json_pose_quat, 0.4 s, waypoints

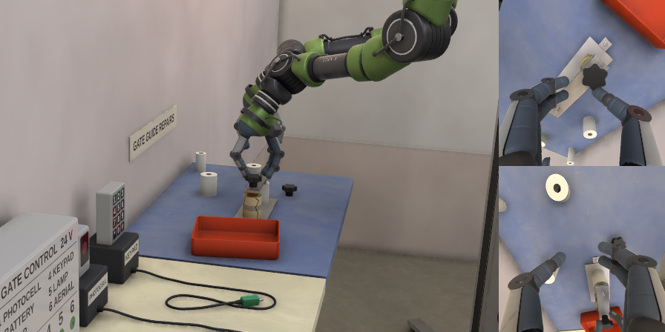R 494 -173 115, 0 0 -100, -100 7 0, 48, tips 0 -33 146, 12 32 147, -12 32 146. L 463 35 106, 0 -1 -100, 82 58 0, 34, tips 0 24 143, 12 -27 146, -12 -27 146. Base. Camera 159 1813 633, 17 -95 -27, -98 -19 4
{"right": {"position": [0.494, -0.173, 0.115], "rotation": [0.001, 0.682, -0.731, 0.000], "gripper": 0.048, "thumb": [0.000, -0.033, 0.146], "index": [0.012, 0.032, 0.147], "middle": [-0.012, 0.032, 0.146]}, "left": {"position": [0.463, 0.035, 0.106], "rotation": [0.004, 0.460, 0.888, -0.004], "gripper": 0.034, "thumb": [0.000, 0.024, 0.143], "index": [0.012, -0.027, 0.146], "middle": [-0.012, -0.027, 0.146]}, "base": [0.000, 0.000, 0.000]}

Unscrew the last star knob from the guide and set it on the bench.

{"right": {"position": [0.494, -0.172, 0.115], "middle": [-0.012, 0.032, 0.147]}, "left": {"position": [0.465, 0.061, 0.104], "rotation": [0.002, 0.459, 0.888, 0.000], "gripper": 0.020, "thumb": [0.000, 0.015, 0.141], "index": [0.012, -0.017, 0.144], "middle": [-0.012, -0.017, 0.144]}, "base": [0.000, 0.000, 0.001]}
